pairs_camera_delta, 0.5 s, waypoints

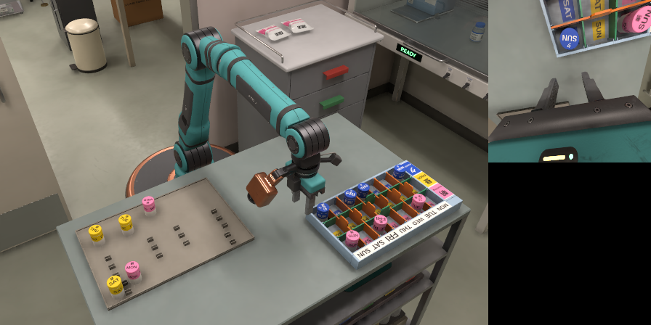R 157 111 1227, 3 76 65, 53 54 -65, 46. Base. Camera 1869, -2 -76 -65

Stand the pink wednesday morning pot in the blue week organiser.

position x=-201 y=-14 z=+23 rotation rx=-0.1 ry=-0.2 rz=+0.3 | base forward=+0 left=+0 turn_left=+0.0
